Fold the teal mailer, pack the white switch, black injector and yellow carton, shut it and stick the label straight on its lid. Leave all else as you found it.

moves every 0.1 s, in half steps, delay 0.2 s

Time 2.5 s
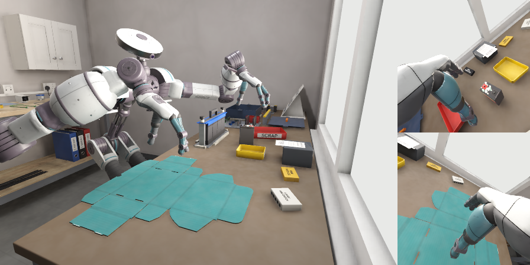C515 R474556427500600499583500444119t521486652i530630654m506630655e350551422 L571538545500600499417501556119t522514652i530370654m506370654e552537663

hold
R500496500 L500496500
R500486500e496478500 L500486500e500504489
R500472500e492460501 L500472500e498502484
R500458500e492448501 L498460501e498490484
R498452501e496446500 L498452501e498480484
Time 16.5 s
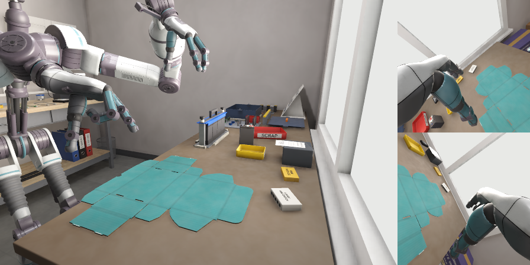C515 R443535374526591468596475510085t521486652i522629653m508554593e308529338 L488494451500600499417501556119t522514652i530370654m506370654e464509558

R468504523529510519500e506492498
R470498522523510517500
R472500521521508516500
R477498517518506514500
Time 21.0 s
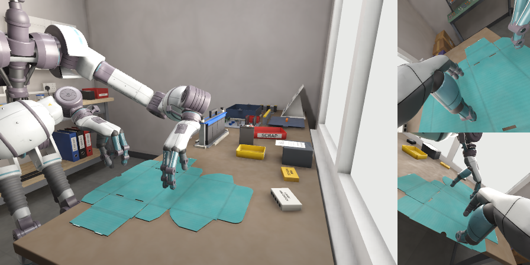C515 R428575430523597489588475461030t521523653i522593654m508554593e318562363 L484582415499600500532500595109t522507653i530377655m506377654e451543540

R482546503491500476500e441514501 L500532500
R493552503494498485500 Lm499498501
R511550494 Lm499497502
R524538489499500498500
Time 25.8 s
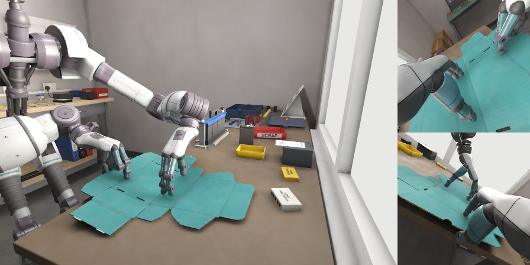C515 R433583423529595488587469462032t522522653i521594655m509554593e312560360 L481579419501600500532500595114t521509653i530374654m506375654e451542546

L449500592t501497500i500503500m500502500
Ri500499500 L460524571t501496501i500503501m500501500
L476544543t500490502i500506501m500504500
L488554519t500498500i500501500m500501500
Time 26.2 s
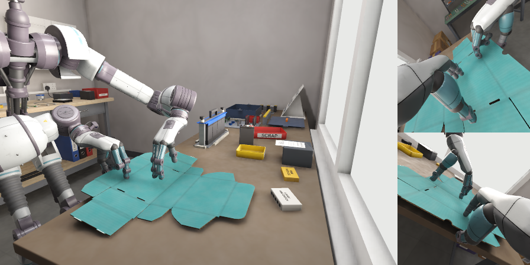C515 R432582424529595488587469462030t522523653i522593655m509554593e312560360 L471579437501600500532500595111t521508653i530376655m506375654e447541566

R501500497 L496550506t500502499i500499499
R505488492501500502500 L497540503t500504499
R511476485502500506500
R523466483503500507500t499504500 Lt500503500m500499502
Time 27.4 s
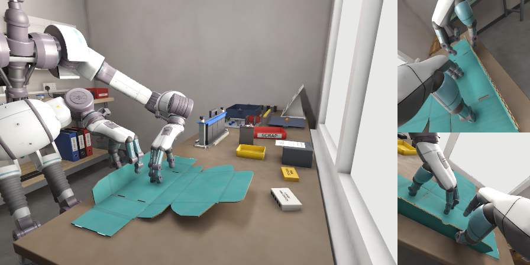C515 R446574416515599493590483460032t522521654i522593655m509554593e328552359 L470585439501600497532502595110t521508653i530377654m505377654e444543569

R539522483504500509500 Lt502502500
R529518487t499507499 Lm501498502
R520512490 Lt502501500
R511508494
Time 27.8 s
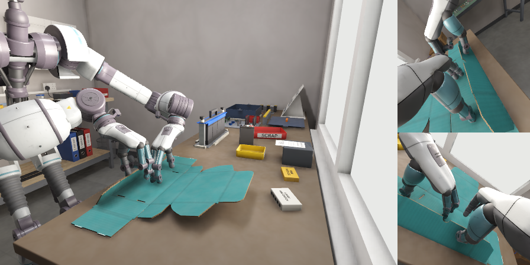C515 R453577413509599495591490460030t521523654i522593655m509554593e332551360 L470585439501600497532503595110t521508653i530377654m506377654e444543569

R505500496t500504499i500497500 Lm501497502
R496466495
R486434490504500499500t501507499i501493499m500500498e500474477
R473440469519498495500i501494499m500500497
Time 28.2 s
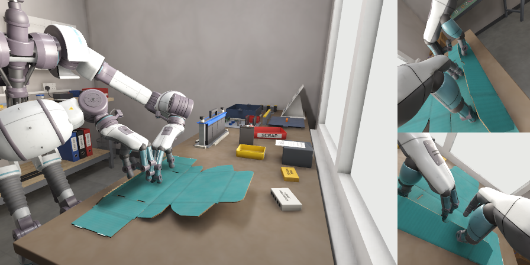C515 R453577413509599495591490460028t521524653i522592655m509554593e333551360 L470585439501600497532503595110t521508653i530377654m506377655e444543569

R462472444538498492500t501506500i501495499m500500497
R455502425548498490500t500504500i500496500m500500498 L498530501
R454512419551498489500t499497501i499503501m500500503
R455520421551496489500m500500503e361488465
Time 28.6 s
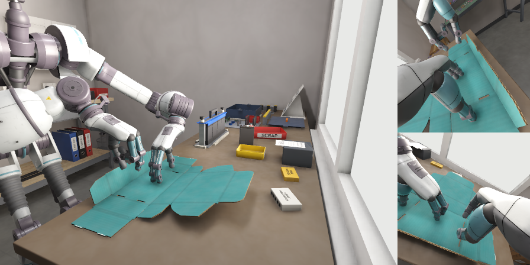C515 R447567406514598512591492459018t522531653i523585654m509554590e324548354 L470585439501600497532503595110t522507653i530377654m506377655e444543569

R458526424549498488500e372484472
R468548439537498490500m500500501
R480570458524500495500 L498524501t501503499i500498500m500494500
R492576479512500498500 L504490499509500501500t501504499i500497500m500492500
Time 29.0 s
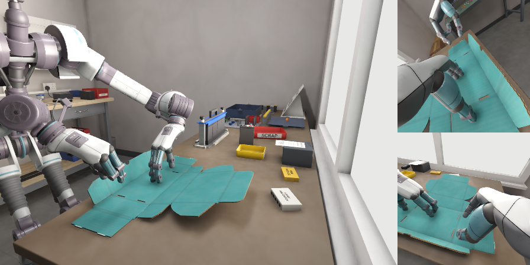C515 R437572392521587545591499459023t521528653i522588655m509554592e292547347 L470585439501600496532503595110t522508653i530377654m506377655e444544570

R499572492 L514454491509494501500t501505499m500492500
R500560500 L535432468509476501500t500502500m500496500
R498550501 L554436450509456501500t499499500m500502499
R497534499 L567454438509448501500m500504499
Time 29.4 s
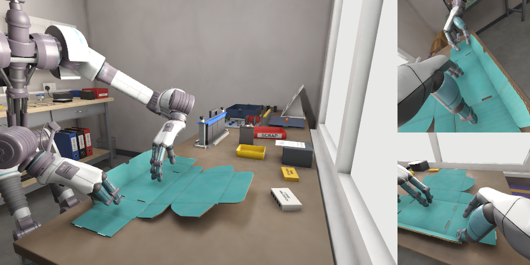C515 R436585389522584550592500460023t522528653i522589655m509554593e287550350 L473578437500600500525500597119t522513652i530373654m506370655e447541566

R498532501 L575468433509448501500t499496501i500503501m500501500
L581474431508446499500t500494500i500506500m500502500
Rt496499500 L582476428508444499500t500491500i500509500m500506500e526482417
Rt495499500i499499500 L582474428508444499500t500490500i500510500m500509500
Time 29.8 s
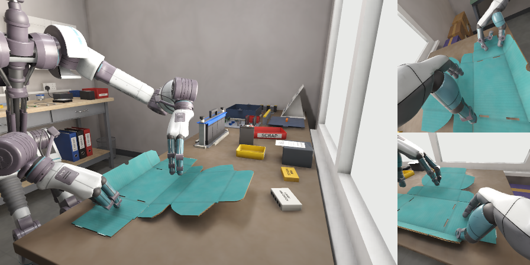C515 R436586389523584550592499460023t524528653i523589655m509554593e287551350 L485570426498600505494495600115t522509653i530375655m506372655e451539555

Rt494500500i498500500 L582476428508444499500t499490500i500510500m500511500
L582482428509440501500i500504500m500511500
Rt493499500 L584486428510438505500t500494500i500503500m500510500
Rt493499500 L584490428511440507500i500503500m500505500
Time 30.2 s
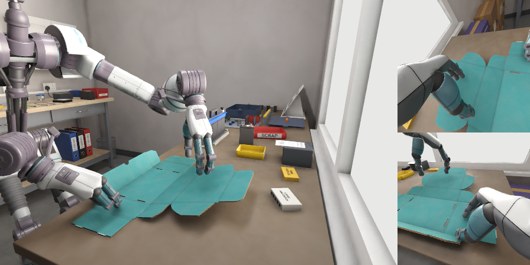C515 R436586389523583550592499460023t524528653i523588655m509554593e287550350 L500564412493599510456488589090t521497653i530388655m506384654e456536537

Rt492499500i498499499 L584494428511442507500t500497500i500501500m499500500
L582500428508442505500t500489500i500506500m500502500
Rt491499500 L578508434508446505500t500499500i500501500m500502500
Rt494500500i499500500 L564530450507460502500t500502500m500502500
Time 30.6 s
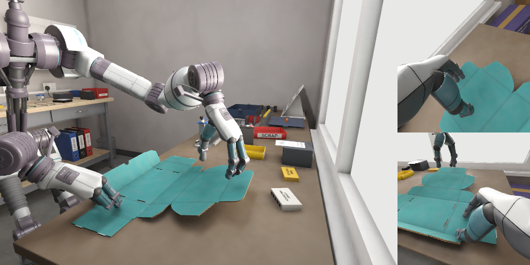C515 R436586389522583550592500460023t524528653i522588654m509554593e287550350 L518562396480597512422477558079t521490653i530391655m506390654e457526505

Rt497504500i500496500m500500499 L549546466504474500500
Rt498509499i501492499m500499496 L529540485
Rt498512498i501489498 L515518494
Rt498511498m500500496
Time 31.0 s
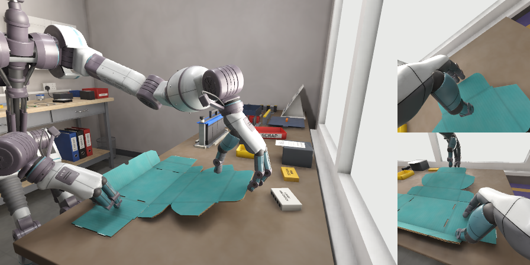C515 R436586389522583550592500460022t525528653i523588654m509554591e287550350 L527568389475596511412473539079t521491653i530392655m506392654e454520489

Rt497508499i500496500m500500496
Rt495504500i499501501m500500496
Rt495501500i499503501m500500496
Rt495500500i499505501m500501497 L506506498
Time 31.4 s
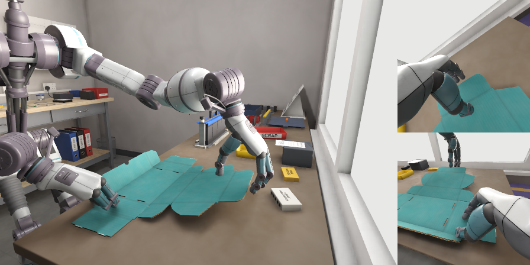C515 R436586389522584550592500460015t527531653i524580653m509554586e287551350 L527568389476597510412474540079t521492653i530392655m506392654e454521489

Ri499506501m500501499 L507508497
Rt495499500m500501502 L507508495
Rt495498500i499507501m500500504
Rm500500504
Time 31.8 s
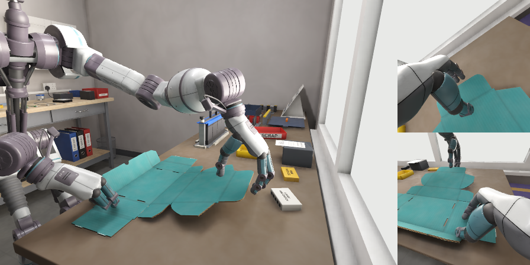C515 R436586389522584550591500460015t527531653i524580653m509554583e287551350 L528569389476597510412474540079t521492653i530392655m506392654e454520489

Rm500500503
Rm500500503
L503522501500498500500
Rm500500502 L500548504e499514509
Rt495497501 L488568509499496498500
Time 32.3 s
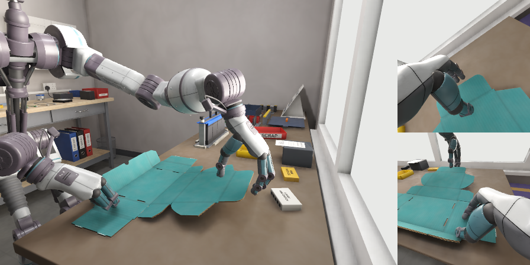C515 R436586389522584550591500460016t527531653i524580653m509554589e287551350 L528569389476597510412474540079t521492653i530392655m506392654e454521489

Rm500500501 L473562514498498494500
L465552515495498487500
Rm500500501 L473538512490500474500
L479526508486500463500i500502500
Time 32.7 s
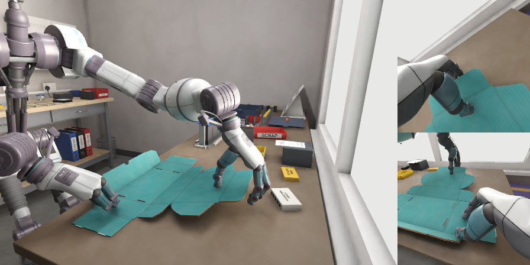C515 R436586389522583550592500460016t527531653i524580653m509554590e287550350 L525579390478597509411476538079t521492653i530392655m506392654e453527494

L479520506480500454500i500506500
L476510505479502450500i500502500
L477506507480502454500t501489500i500508501m500504500
L479502506483502460500t502477498i500517501m500508499
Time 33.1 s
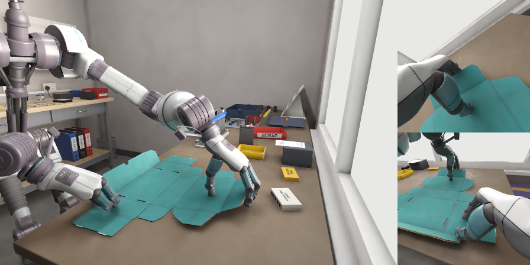C515 R436586389522583551592500460016t527531653i524581653m509554591e287550350 L521583393506600498408506538080t521490653i530387654m506392654e450541513

L482502505484502463500t503465495i500525500m500512498
L482504505487500464500i500523499e481532541
L481504505488500468500t502480495i500525497m500514499
L481506505489500470500t498520504i500505500m500503502
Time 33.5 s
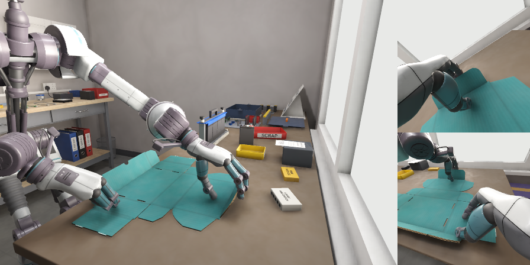C515 R436586389522583551592500460016t527531653i524581653m509554591e287550350 L519581394533593486414536536041t523462650i530399655m506402653e447549524

L482510505489502470500
L484508504489500472500t498514504i500499501m500498501
L486508503490500474500t500504501i500504500m500503500
L497506499496500491500t500502501i500502500m500502500
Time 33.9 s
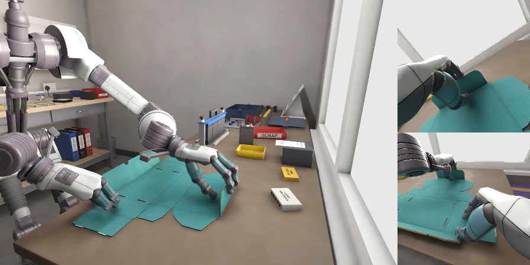C515 R436586389522583550592500460016t527531653i524581653m509554591e287550350 L515581395549584479422554533043t522470653i530406655m506407655e443554529

L517504494510500520500t500499500i500503499m500502499e520476484
L534498487518500542500e540448464
L539498483521500550500t500500499i500502500e544440451
L533500485522500552500t500505500i500502500m500502500e538444443
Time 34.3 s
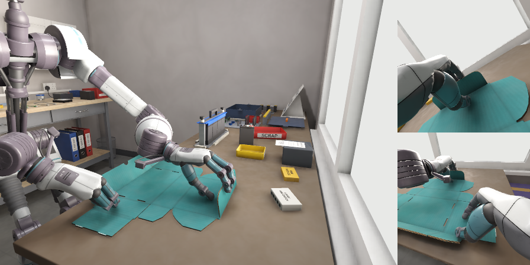C515 R436586389522584550592500460016t527531653i524581653m509554591e287550350 L515581395553582478425558531042t522470653i530407655m506407655e442556529

L526500490523500555500e534444438
L521500492521500556500i500503500e528442432
L518502491521500554500i500503500
L518506491522500554500
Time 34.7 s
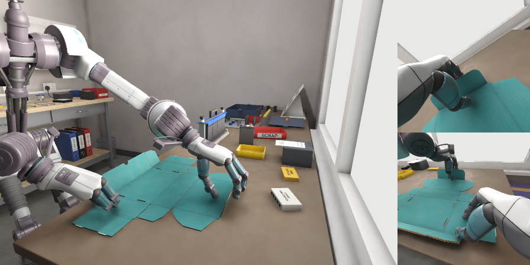C515 R436586389522584550592500460016t527531653i524581653m509554591e287550350 L520581393516599494409517538044t521473653i530408654m506409654e451541515

L517506494522500554500
L513504495521500550500i500499500
L509504496520500546500
L504506499517500540500
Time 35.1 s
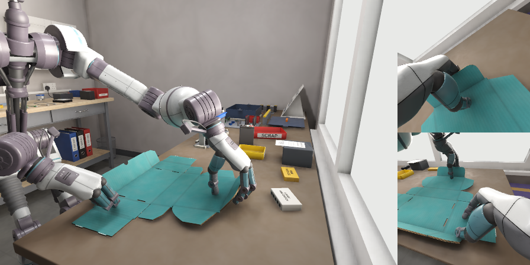C515 R436586389522584550592500460016t527531653i524581653m509554591e287550350 L521581392483598507410481538043t521474653i530411655m506410654e453532501

L489504504512498527500
L476504509508498514500
L468506516
L468502516501500502500t500502500i500498500m500498500
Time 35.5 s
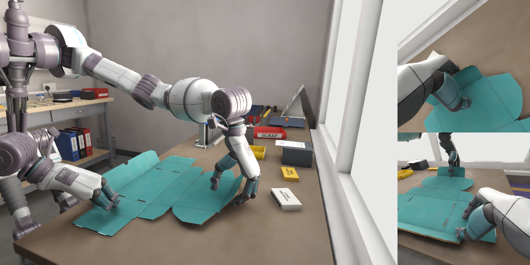C515 R436586389522583550592500460016t527531653i524581653m509554591e287550350 L519581393456588518419452535044t521474653i530410655m506410654e451519482

L475492512t500503500i500497500m500497500
L483476506m500498500
L484452504t500504500i500495500m500496500e513492523
L479436508t500502500i500497500m500498500e517488528
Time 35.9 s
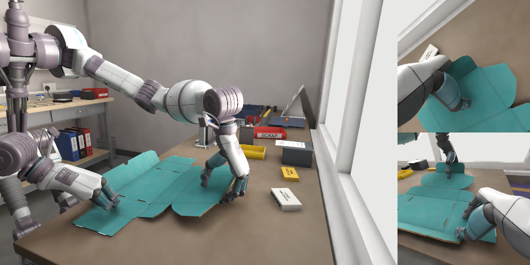C515 R436586389522584550592500460016t527531653i524581653m509554591e287550350 L512579396455587519420451534048t521476653i530407655m506407654e452525491

L469420514499500496500t500505500i500496500m500496500
L456412519496500491500t500502500i500499500m500499500
L439412525495500487500t500505500i500496500m500496500
L428418529495500487500t500502500i500499500m500498500
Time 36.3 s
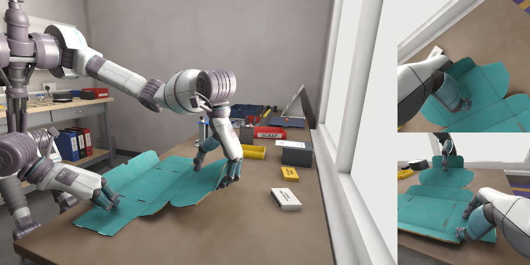C515 R436586389522583551592500460016t527531653i524581653m509554591e287550350 L507567398456588519419452534054t521479653i530403655m506405654e455525496

L418430533495502487500t500505500i500495500m500495500
L414440533494502485500t500502500i500498500m500498500e506512562
L411454536494500485500t500504500i500495500m500496500e517488573
L407466537495500487500t501502500i500498500e525466578
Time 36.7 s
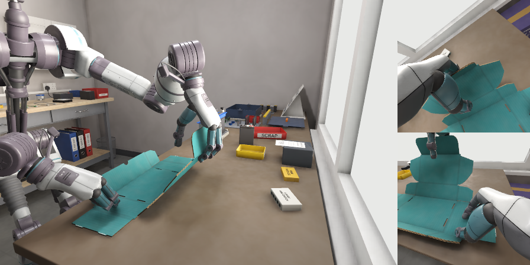C515 R436586389522583551592500460016t527531653i524581653m509554591e287550350 L491549405468594514414465537065t521484653i530398655m506399654e457529513

L406478540495500487500t501505500i499495500m501495500e525458576
L403486539496500489500t500502500i499498500m501498500e519462568
L403494539495500493500t500505501i500496500m500496500e519454557
L403502539t500503501i500498500m500498500e520446548
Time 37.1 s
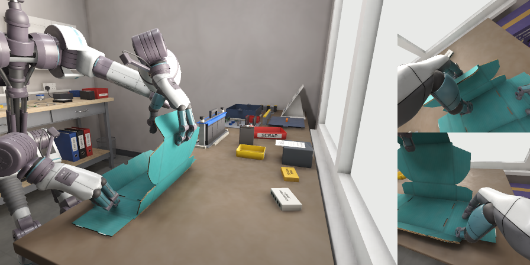C515 R436586389522583550592500460016t527531653i524581653m509554591e287550350 L472542413480597509410478538074t522488653i530393655m506393655e462522528

L407512537501500504500t500505500i500496500m500495500e517446539
L409520537t500506499i500494499m500494499e511462528
L417532534i500494499m500494499e501492521
L422544532e494520513
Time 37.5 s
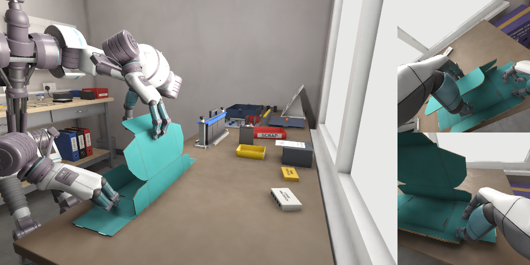C515 R436586389522583550592500460016t527531653i524581653m509554591e287550350 L454542420482598507410481538082t521492654i530389655m506389655e465514535

L432550528t500502500m499499500e489532511
L435558525i500501501m499501501e486536509
L446558521i500503501m499502501e486534509
L457554516i500504501m500504501
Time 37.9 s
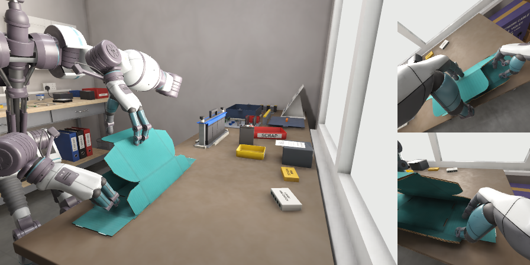C515 R436586389522583550592500460016t527531653i524582653m509554591e287550350 L436550428481598508410480538094t521497653i530382654m506382654e464518540

L478534508m500504500
L493516503i500502500m500505500
Lm500506500
hold
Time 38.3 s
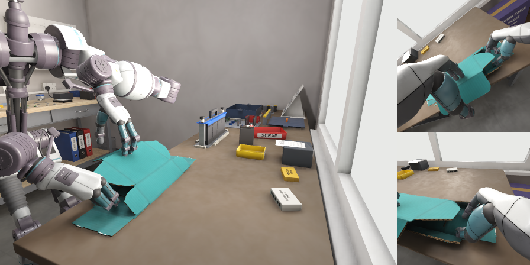C515 R436586389522584550592500460016t527531653i524582653m509554591e287550350 L428559431481598508410480538093t521498653i530386655m505383654e462522541

Lm501505500
Lm501505500
L504496499t500497500i500502500m501503500e504490500
L515464499t500494500i500505500m500505500e519448499
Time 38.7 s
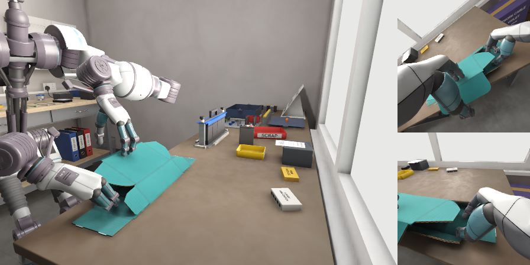C515 R436586389522584550592500460016t527531653i524582653m509554591e287550350 L428559431481598508410480538091t521498653i530387655m506386654e462522541

L526426501i500503500m500502500e531404503
L535408514t501485501i500509501m500506500e529392521
L540414532t501476499i500515500m500509499e516418543
L545434558t500502500i501500500m500502500e502448572
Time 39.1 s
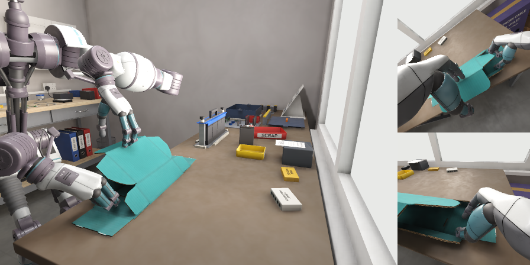C515 R436586389522583550592500460017t527531653i524582653m509554591e287550350 L432546432481598508410480538078t522490653i530392655m506390654e467506542

L550450575i500494499e491462595
L548470587i500489499e482470610
L549478590i500494499e473474615
L548484593i500499500e465474618
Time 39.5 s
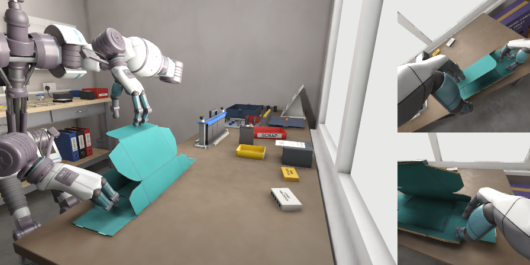C515 R436586389522583550592500460017t527531653i524582653m509554591e287550350 L441535447481598508410480538077t521490653i530392654m506393654e466497560

L548488593m500499500e459474618
L550500588i500502501e454478616
L554516580498500501500e447492603
L547538557487498494500i500501500
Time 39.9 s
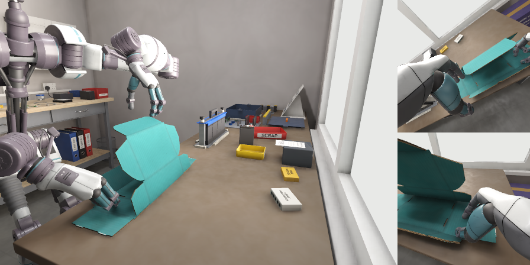C515 R436586389522583550592500460016t527531653i524582653m509554591e287550350 L449532463481598508410480538080t521492653i530391654m506392654e460493578

R501520502i499506502 L537556531474498488500
R497484493t495497500i499507502m500500501 L527576505469498486500
R493442481t495495500i498508501 L524588489469498486500
R497402480t497495500i498506500m500500502e503456469 L517592478472498487500
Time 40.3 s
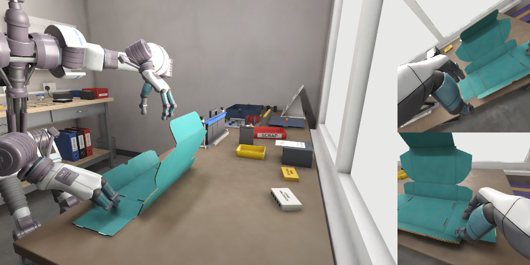C515 R436586389522584550592500460017t526531653i524582653m509554591e287550350 L458540473486599496409488540080t521492653i530392655m506392654e449493599

R501394491497496499500t499499500i499501500 L513590478472498487500
R511420511489478498500t500497500i500503500 L505586479477498490500
R521452526480458497500t500497500i500503500 L497574482
R529476538475448497500 L497548486493500498500
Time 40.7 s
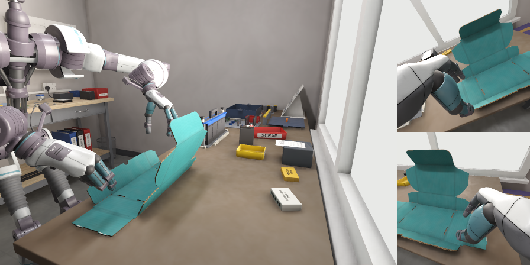C515 R435567387520585548593498464026t522526653i522590655m509554593e289542344 L462560468495597476408505539080t522492653i530392654m506392654e442499608

R532486546474446495500
R533490554474446495500
R535492557474446495500
R536494561474446495500
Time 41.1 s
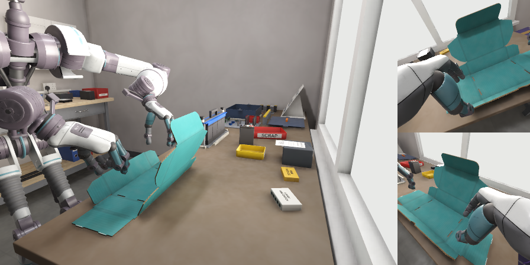C515 R441563395507593536600492502030t521523653i522593654m509554593e304538342 L462565466496596474408506539080t522492653i530392654m506392654e442502607

R537494563474446495500
R537494565474448495500
R540494566474448493500
R535500564474446493500e592476523
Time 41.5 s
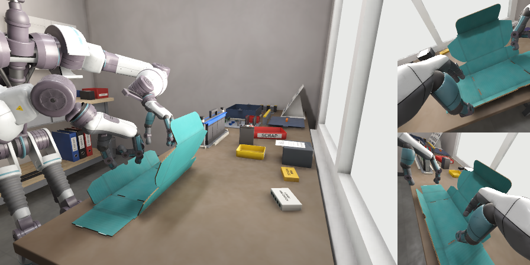C515 R449562407500598520591492540030t521523653i522593654m509554593e323535345 L462565466496596474408507539080t522492653i530392654m506392654e442502607

R530508557474448495500
R521526539481462496500
R513542523489476498500
R505536507
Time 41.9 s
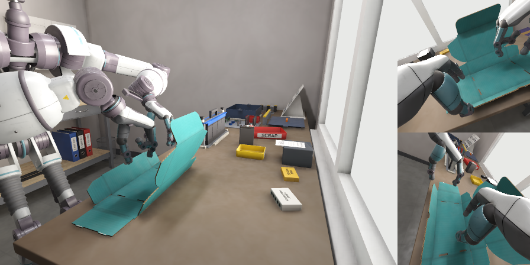C515 R455564418500600502572499570030t521523653i522593654m509554593e339532349 L462565467496596473408507539080t522492653i530392654m506392654e442502607

R501514502497496499500
hold
hold
hold
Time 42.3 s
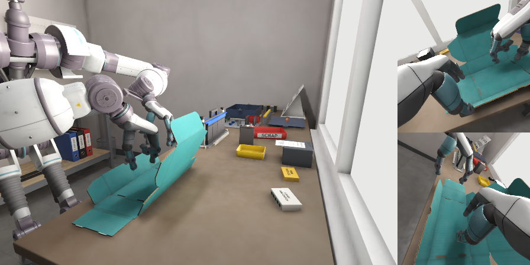C515 R456568418500600499568500573030t521523653i522593654m509554593e340533351 L462565466496596473408507539080t522492653i530392654m506392654e442502607

hold
L498500501
L496496501
hold
hold
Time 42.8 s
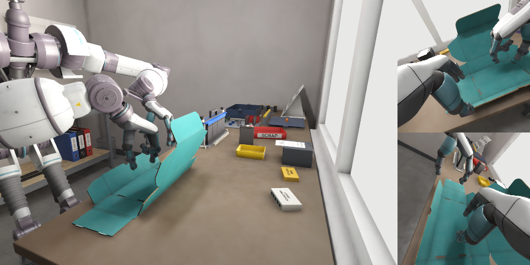C515 R456568418500600499568500573030t521523653i522593654m509554593e340533351 L462565467496596473408507539080t522492653i530392654m506392654e442502607

hold
R496542501
R494580500500498500500
R492594501
